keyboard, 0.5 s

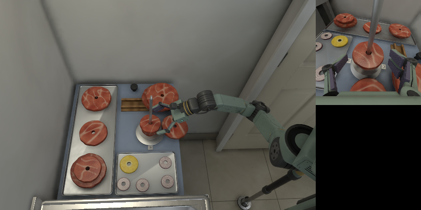R 35 974 545, -82 57 -9, -18 -10 98, 105. Base. Camera 1089, 4 84 54, 100 -4 0

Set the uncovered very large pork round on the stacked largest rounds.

> d25 r15 w45 k13 e5 l2 x40
